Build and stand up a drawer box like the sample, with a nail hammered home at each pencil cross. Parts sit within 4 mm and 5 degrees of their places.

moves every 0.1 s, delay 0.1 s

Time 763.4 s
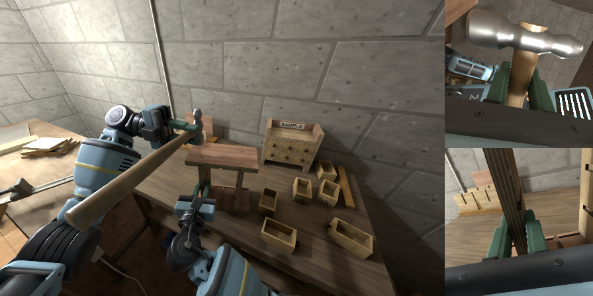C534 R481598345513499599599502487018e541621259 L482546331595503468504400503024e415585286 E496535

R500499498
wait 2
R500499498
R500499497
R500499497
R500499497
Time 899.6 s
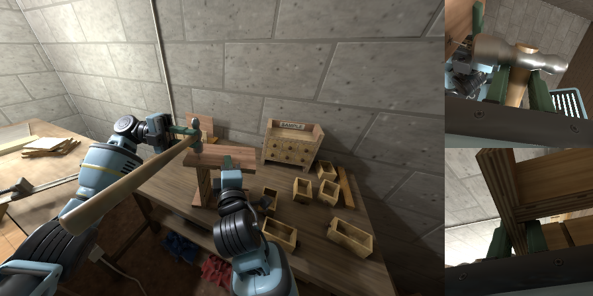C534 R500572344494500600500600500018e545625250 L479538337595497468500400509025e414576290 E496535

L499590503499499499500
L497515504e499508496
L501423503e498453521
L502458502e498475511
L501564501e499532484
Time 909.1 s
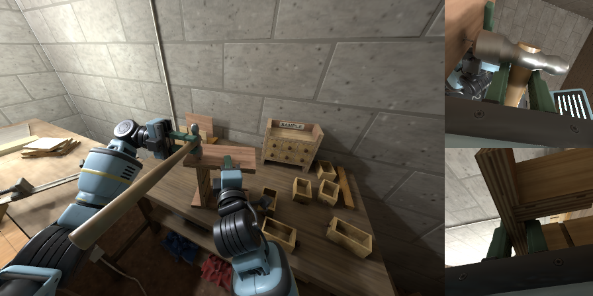C534 R500573344494500600501600500018e545625251 L479553336595500468503401510025e414582287 E496535

L501498500e499498501
L499592504e499549478
L498546504e500526489
L500430501e502462518
L503432501
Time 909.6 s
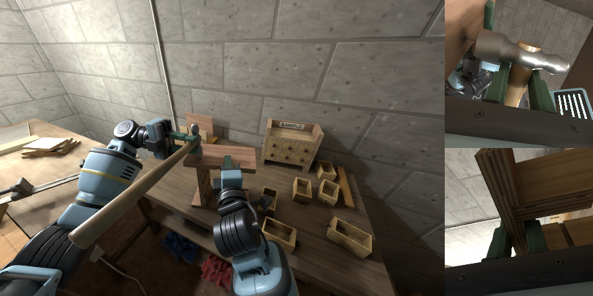C534 R501573344494500600501600500018e545625251 L479550336595500468503401510025e414580288 E496535

L501532501
L498592505
L498510503e499506498
L502416501e499450523
L502455501e498473513
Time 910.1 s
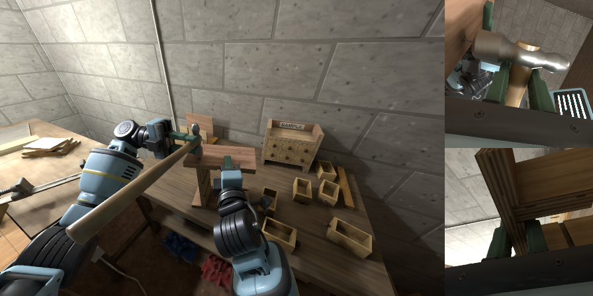C534 R501573344494500600501600500018e545625251 L479546336595500468503401510025e414578289 E496535

L500564502e498533484
L498581505
L498475502
L502418501
L502486500e499491504
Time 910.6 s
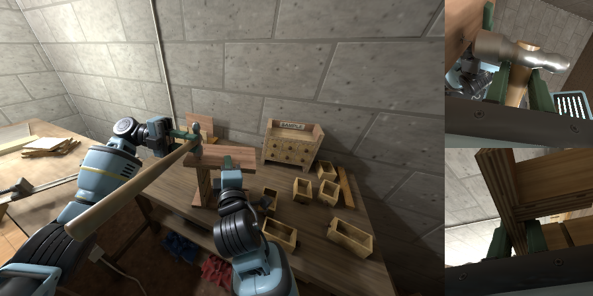C534 R500573344494500600501600500018e545625250 L479542336595500468503400509025e414577290 E496535

L500589503e496544478
L497550504e498527488
L499432501e502464517
L503434501e499462518
L502535501e499517491
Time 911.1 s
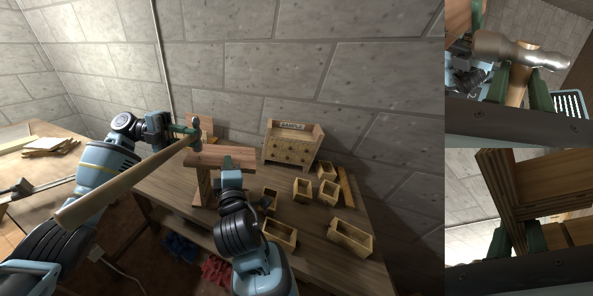C534 R500573344494500600501600500018e545625251 L479537336595501468504400508025e413576290 E496535

L498589505e499548478
L497503503e501502500
L501416501e502452522
L503466500e500480509
L501578502499500500500e498540481
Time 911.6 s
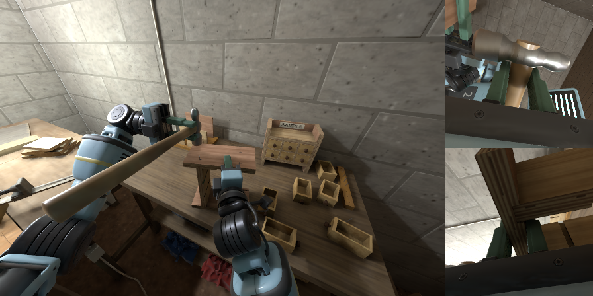C534 R500573344494500600501600500018e545625251 L479535336595502468504400508025e413577290 E496535

L497568505
L498453502
L503423501
L502511500e498504497
L499592504e496546477
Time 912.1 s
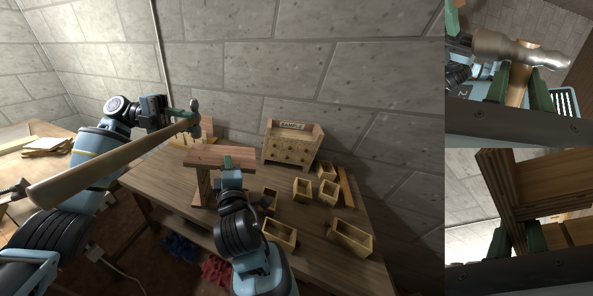C534 R500573344494500600501600500018e544625251 L479537336595502468505400508025e413580289 E496535

L497528504e499516493
L500419501e502455521
L503449501e500471514
L501558501e499529485
L498582504e499545480
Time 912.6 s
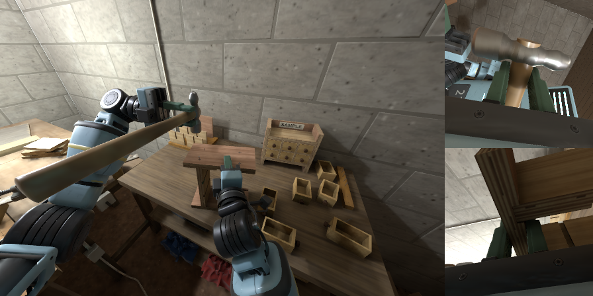C534 R500573345494500600501600500018e544626251 L479542336595502468505401508025e413584287 E496534

L498477502e501489506
L502419501e501453523
L502485500e499491504
L500589503e499545478
L497549505e500527488
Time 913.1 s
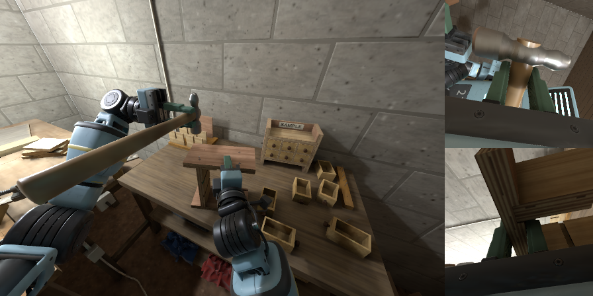C534 R500573345494500600501600500018e544625251 L479548336595502468505401509025e413586286 E496534

L499433502e502464517
L503434501
L502533500
L498595504
L497535503e498519491
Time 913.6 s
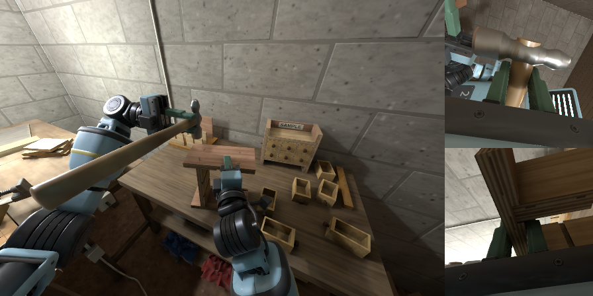C534 R500573345494500600501600500018e545626251 L479554336595502468505401510024e414588285 E496534

L501471502e496482509
L502468502
L500487501
hold
hold
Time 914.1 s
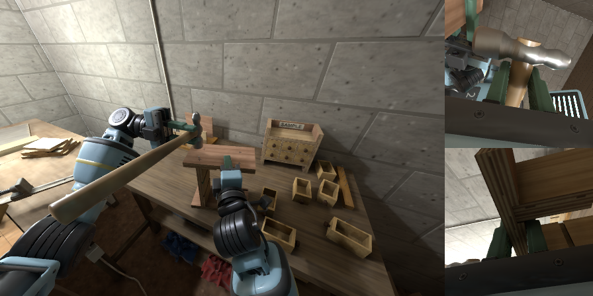C534 R500573344494500600501600500018e545625251 L479548336595501468504401510025e413583287 E496535

L501494501
L499466498
L498451496
L499515498e496510494
L500598502e496550474
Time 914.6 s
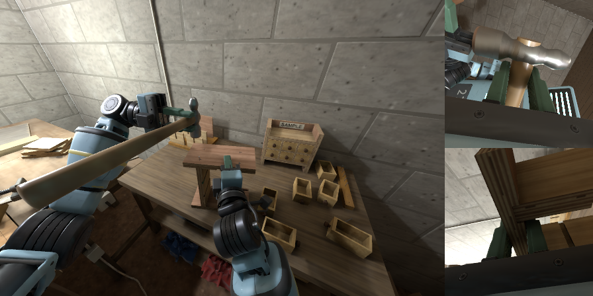C534 R500573344494500600501600500018e545625251 L479535334595501468504400508024e412580288 E496535

L499560504
L499443501
L501429501499500503500
L501523500e496509494
L499590504e496543477
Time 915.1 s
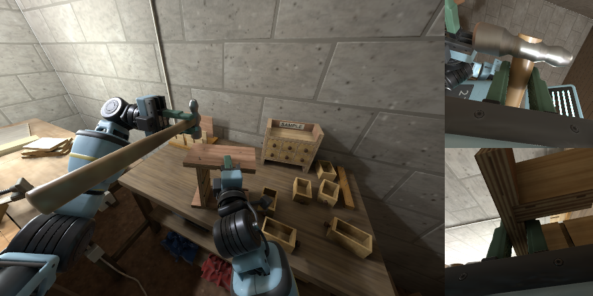C534 R500573345494500600501600500018e544626251 L479540334595501468503400508024e412584287 E496535

L498514503e499507496
L501420501e501456522
L502457501e500477512
L501568502e499534482
L498575505
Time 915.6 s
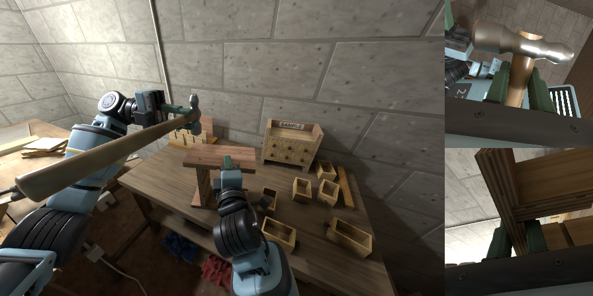C534 R500573345494500600501600500018e544626251 L479545334595502468505400508024e412586285 E496534

L498466502
L502422500
L502497500e498496500
L500590503e496542476
L497538504e498519490
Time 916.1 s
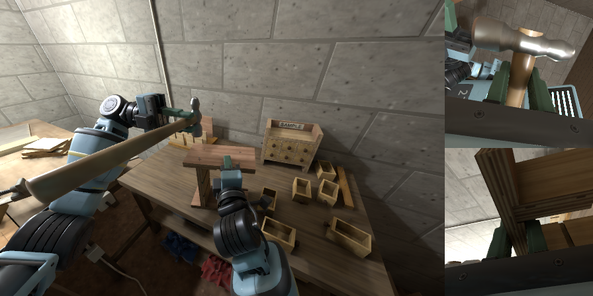C534 R500573345494500600501600500018e544626251 L479551334595501468504401509024e412589284 E496534

L499427502e501462520
L502440500e500468517
L502546500e499523487
L499586504e499544477
L497489503e500495502
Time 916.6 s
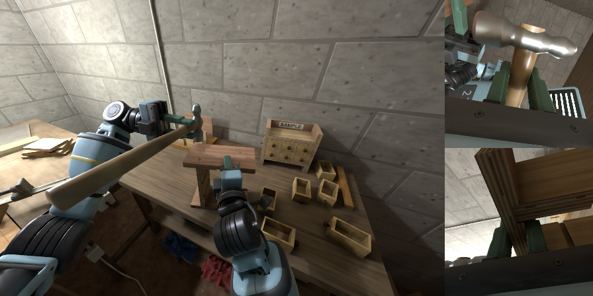C534 R500573344494500600501600500018e545625251 L479556334595500468504401510024e412589284 E496534

L501420501e501456522
L502477500e499487506
L501584503e499542478
L498558504e500532485
L498442501e501471515
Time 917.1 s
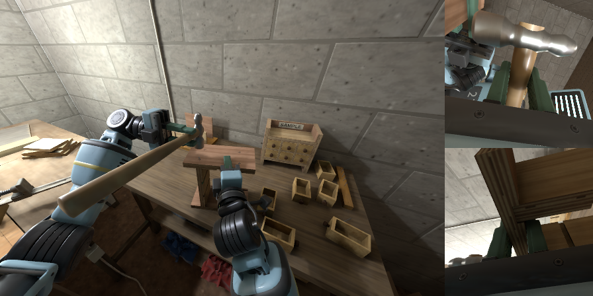C534 R500573344494500600501600500018e545626251 L479559334595499469502400509026e413590283 E496534

L501426500
L502521500
L500591504
L498515503e499509496
L501420501e498455522
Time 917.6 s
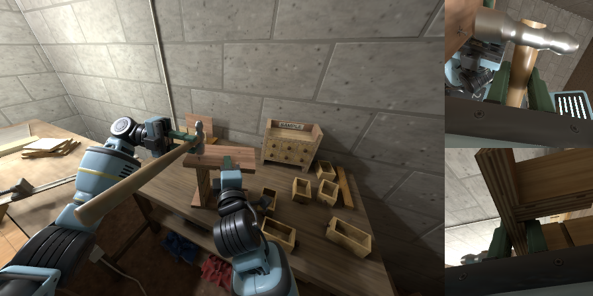C534 R500573344494500600501600500018e545626251 L479559334595498468501400509025e414589284 E496535

L502455500e497474512
L501568502e499534482
L498575505e500540480
L498467502e500484508
L501417500
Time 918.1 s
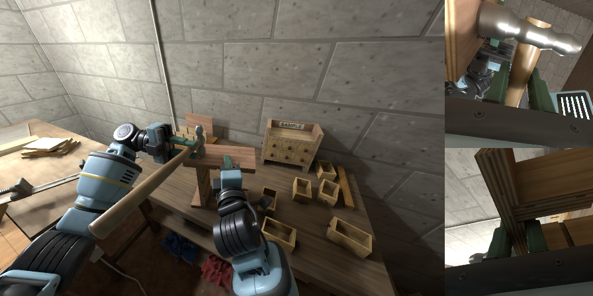C534 R500573344494500600501600500018e545625250 L479557334595499468502400509024e413586285 E496535

L502498500
L500591504e499544477
L498539504e498519490
L499424501e500460520
L502440501
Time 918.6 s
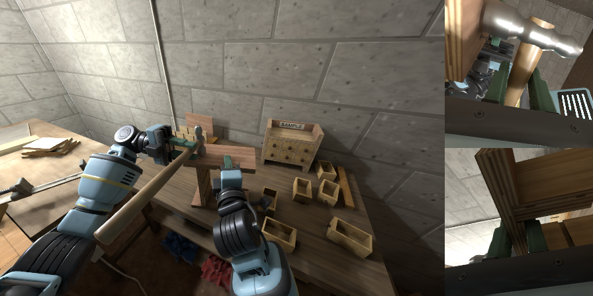C534 R501573344494500600501600500018e545625250 L479552334595499468503401510024e413582287 E496535

L501547501
L498586505
L498490503e499496503
L502416501e498453523
L502477500e498487506
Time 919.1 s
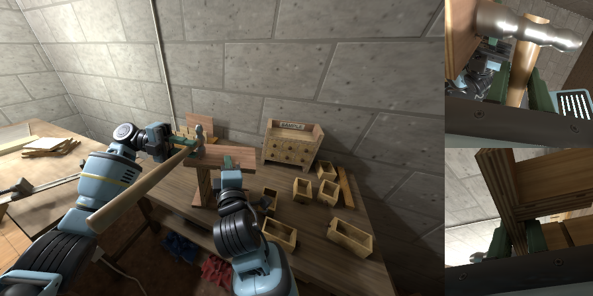C534 R500573344494500600500600500018e545625250 L479546334595500468503401510024e413580288 E496535

L500583502e499542478
L498571504
L499481501
L502459502
L501478501
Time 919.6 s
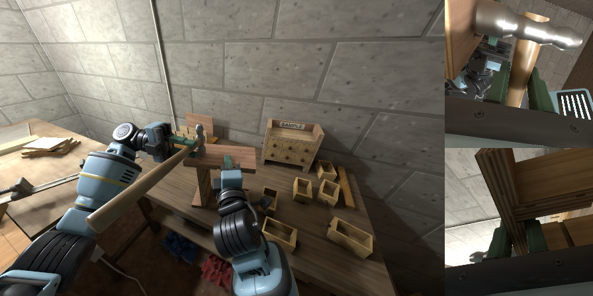C534 R500573344494500600500600500018e545625251 L479551334595500468503400509024e413586285 E496535

L499498502
hold
hold
hold
L500490502
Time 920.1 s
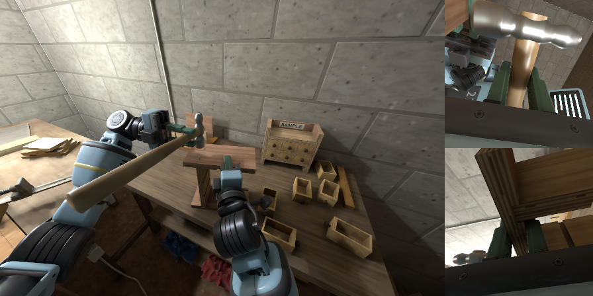C534 R500573344494500600500600500018e545625251 L479549334595501468504401510023e413585286 E496535

L499479502501499500500
L498474501505497501500
L495476501510494501500
L492483501513491502500e484492498
L491491501515490503500
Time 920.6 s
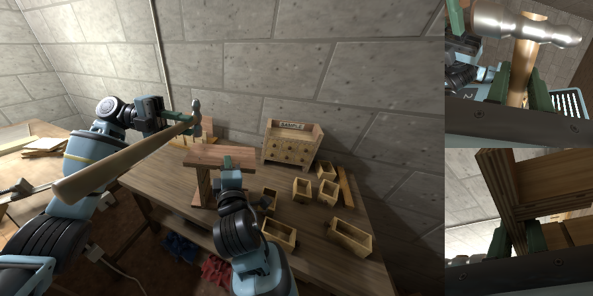C534 R500573344494500600500600500018e545625251 L477538334597505475506400500023e409580287 E496535

L491494501515490503500
L491494502515490502500
L491493502516490502500
L491494501516490503500
L491493501515490503500
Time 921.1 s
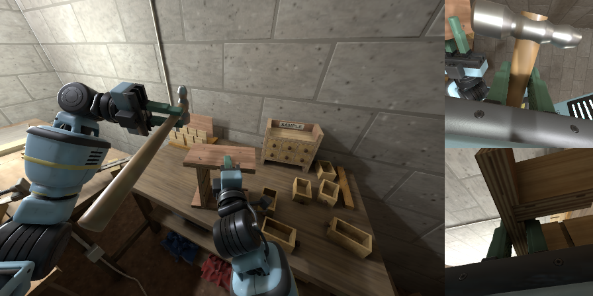C534 R500573344494500600500600500018e545625251 L473534333599516497514405472023e401580284 E496535

L490493502515490503500
L490493502515490503500
L490493502516490503500
L491492501516490503500
L491492501515491503500
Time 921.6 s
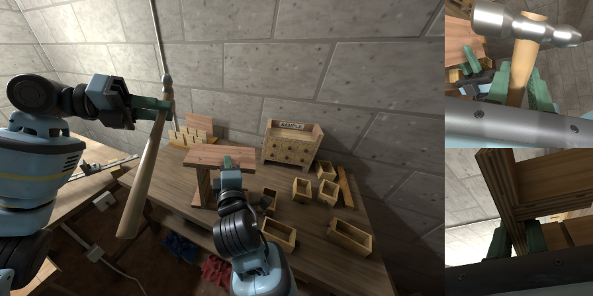C534 R500573344494500600500600500018e545625251 L467530333596519521527418450023e395581280 E496535

L490492502515491503500
L489492502515490502500
L489492501516490502500
L490492501516490503500
L490491501515490503500
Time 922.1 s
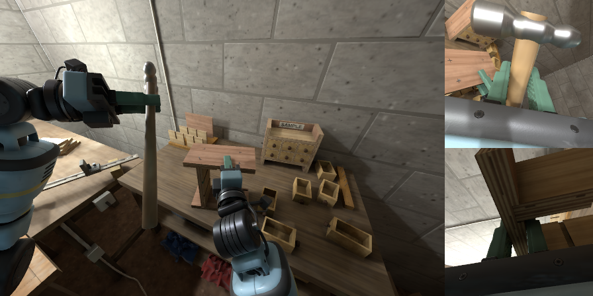C534 R500573344494500600500600500018e545625251 L462526333589515543542437435023e389583275 E496535

L490491501515490503500
L489491501515490503500
L489491501515490503500
L489490501516490503500
L490491501516490503500
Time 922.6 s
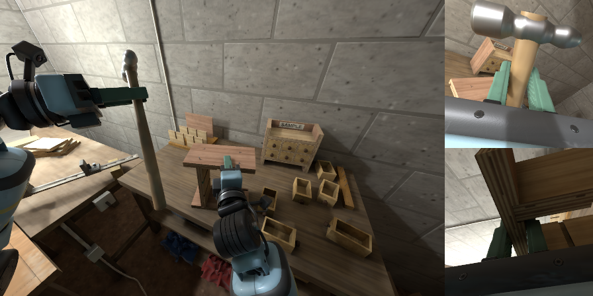C534 R500573344494500600500600500018e545625251 L456520332578504562559461429023e385585270 E496535

L489490501515490503500
L489490500515490503500
L489490500516490503500
L490491500515490503500
L491491500513491502500
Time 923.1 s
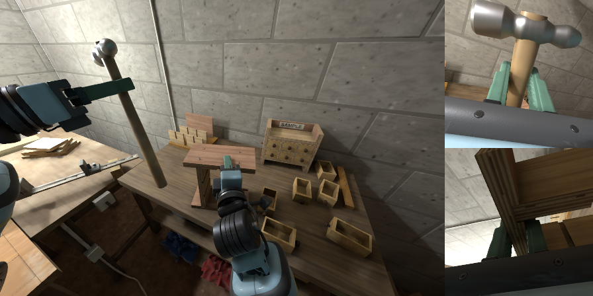C534 R500573344494500600500600500018e545625251 L450515331565488575573485434023e383588266 E496535

L492492500512492502500e495503493
L493494500510494502500e491499492
L495496501507496501500e492498493
L498498502503498501500
L500499502501499500500
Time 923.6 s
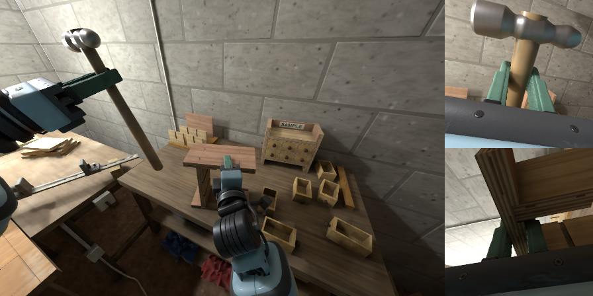C534 R500573344494500600500600500018e545625251 L446511330557476579581500441023e380588263 E496535

hold
hold
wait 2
L500501504
hold
hold
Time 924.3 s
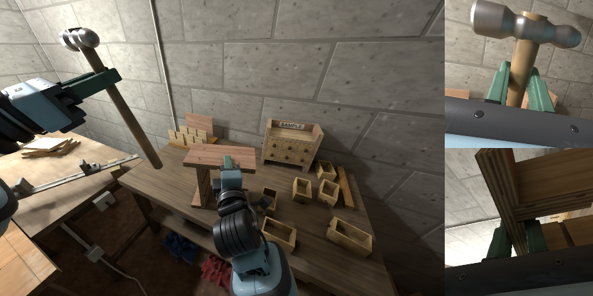C534 R500573344494500600500600500018e545625251 L446511330556476579581500442023e380589263 E496535

hold
L500500502500500500510
L500500502500500500505
hold
L500499503
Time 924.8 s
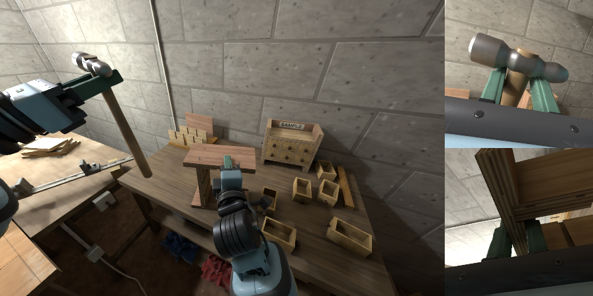C534 R500573344494500600500600500018e545625251 L446511330556476579581500442028e380589263 E496535

hold
hold
L501501503497500503500
L501503503492500506500
L501503502488500509500
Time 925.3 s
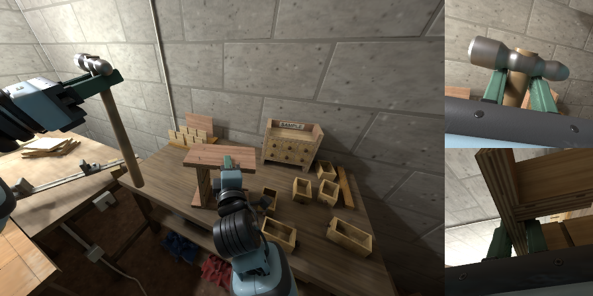C534 R500573344494500600500600500018e545625251 L446512330557482580581500442028e378585263 E496535

L501504502487500510500
L500503502490500507500
L499502503495500503500
L500501503499500501500
hold
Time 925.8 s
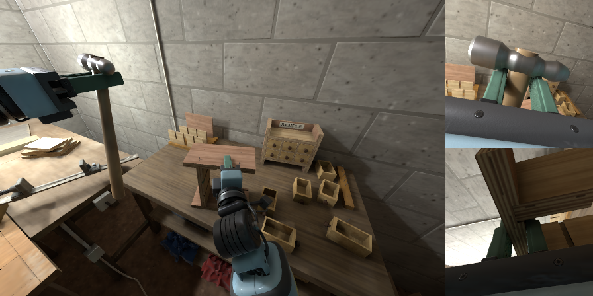C534 R500573344494500600500600500018e545625251 L446513330558500581581500442029e375576265 E496535

L500500502
L500500502500500500472
hold
hold
hold
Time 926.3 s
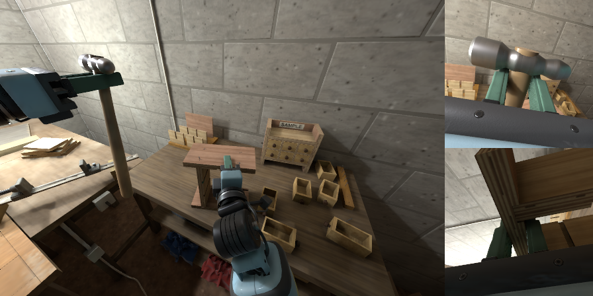C534 R500573344494500600500600500018e545625251 L446513330558499581581500442025e375576265 E496535

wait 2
L503503503496502499500
L506505503493504498500
L509507504490506497500
L511510505487507497500e507497509
L511511506485508496500
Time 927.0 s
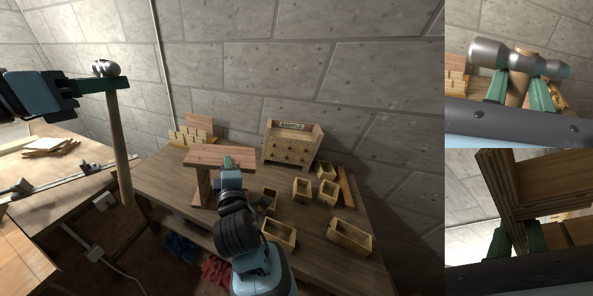C534 R500573344494500600500600500018e545625251 L450516331565509576576488437025e376575268 E496535

L512511505484509496500
L513511505484509496500
L513511505484508496500
L513511504484508495500
L512511504484509495500
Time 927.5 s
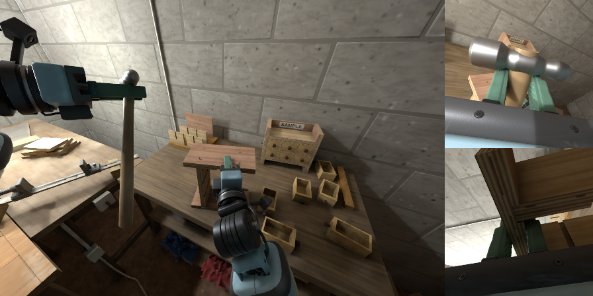C534 R500573344494500600500600500018e545625251 L457522333577523560563461433025e381573273 E496535

L512511504484509496500
L512510504484509496500
L513510504484508496500
L512510504483508496500
L512510504484509495500
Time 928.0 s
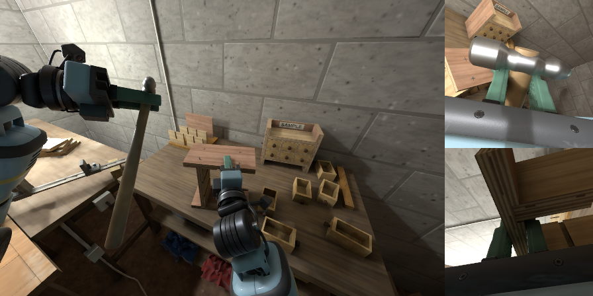C534 R500573344494500600500600500018e545625251 L464528334587531538549437440025e387573278 E496535

L512510504484509495500
L512510504484508496500
L512509503484508496500
L512508503484509495500
L511508504483509495500
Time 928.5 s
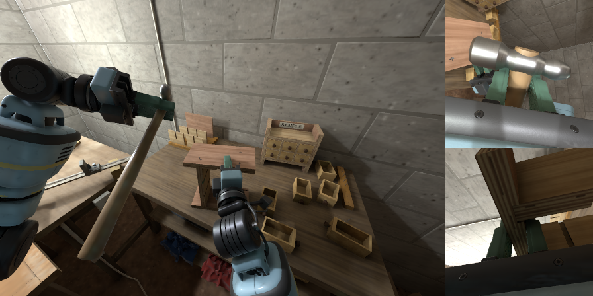C534 R500573344494500600500600500018e545625251 L470533334594530513533417455025e394574283 E496535

L511508504483509496500
L511508504484508496500
L512509504484508495500
L511509504484509495500
L511508504484509496500
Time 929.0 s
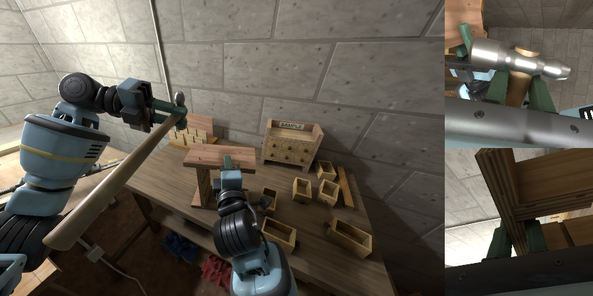C534 R500573344494500600500600500018e545625251 L476537335597522489519404479025e403575287 E496535

L511507504484508496500
L511507504484508496500
L510508504485508496500
L508513504487507497500
L506518504490504497500
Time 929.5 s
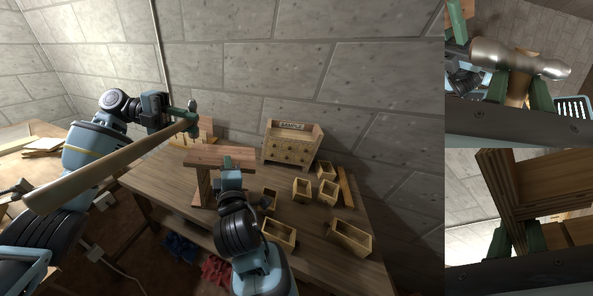C534 R500573344494500600500600500018e545625251 L482542336595509470511401504025e412577290 E496535

L503519503495502498500
L501517502
L500510502
hold
hold
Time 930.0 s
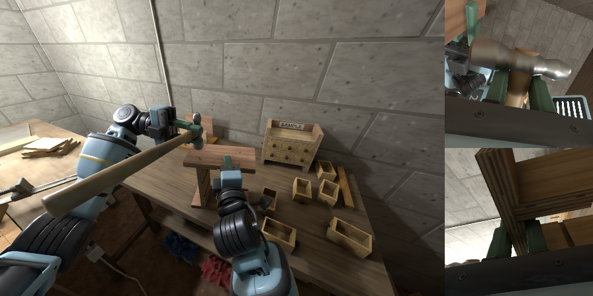C534 R500573344494500600500600500018e545625251 L482549337595506468509401508025e414581288 E496535

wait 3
L499501501
hold
L500500502
hold
hold
L499465501498500500500e498480508
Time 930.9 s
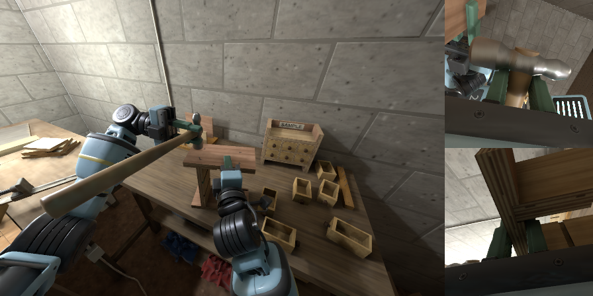C534 R500573344494500600500600500018e545625251 L482549336595506468509401508025e414581288 E496535

L498445500e499470511
L499507500499500500500e497505497
L500595503e497552475
L498565504e499537482
L499451502e501474511
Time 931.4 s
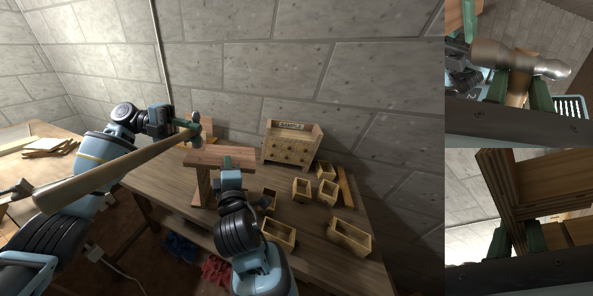C534 R500573344494500600501600500018e545625251 L482558336595502468506401510026e413586285 E496535

L503422501e500455520
L502506500e498502498
L499594503499499499500e497550476
L497536504e499521490
L499423502e503458520
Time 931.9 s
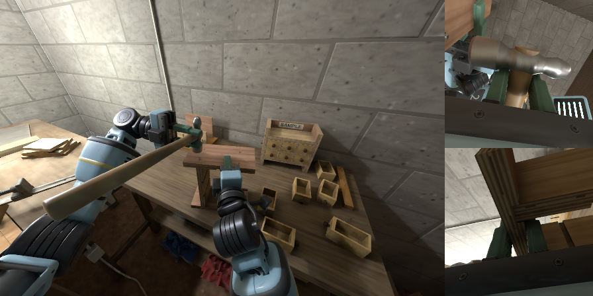C534 R501573344494500600501600500018e545625251 L482556336595503469506401509026e413586285 E496534

L503438501e501465517
L501542500e498522490
L498590504e498547478
L498499503
L502416501e503452522
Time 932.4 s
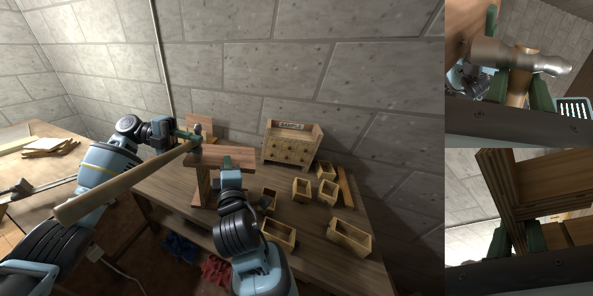C534 R500573344494500600501600500018e545626251 L482557336595504469507401509025e414584286 E496535

L502463500e499479510
L500573502e497537482
L497574505
L498464502
L503419501
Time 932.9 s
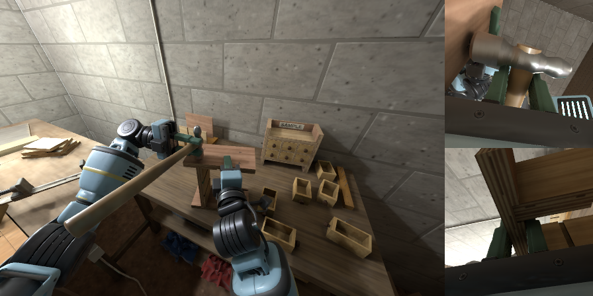C534 R501573344494500600501600500018e545625250 L482556336595503469507401510025e414582287 E496535

L502495500e498495502
L499592503e495547478
L497547504e498526489
L500431502e503462518
L503433501
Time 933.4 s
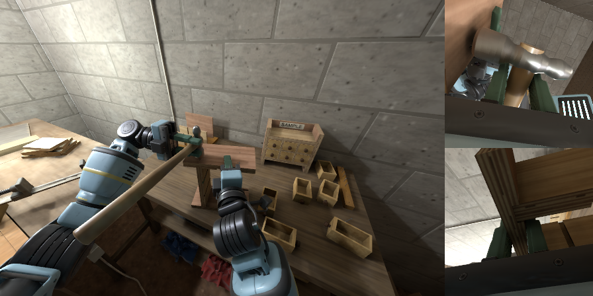C534 R501573344494500600501600500018e545625250 L482552336595503468507401510025e414579288 E496535

L501535500
L498590504
L498503503e499502500
L502416502e499449523
L502465501e499478509
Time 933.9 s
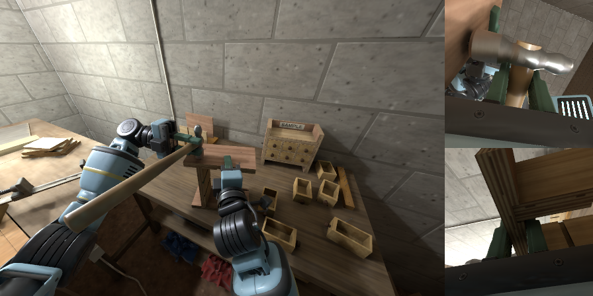C534 R501573344494500600501600500018e545625251 L482547336595504468507401510025e413576290 E496535

L500575502e498539481
L497582504
L498497501
L503466502
L502472501
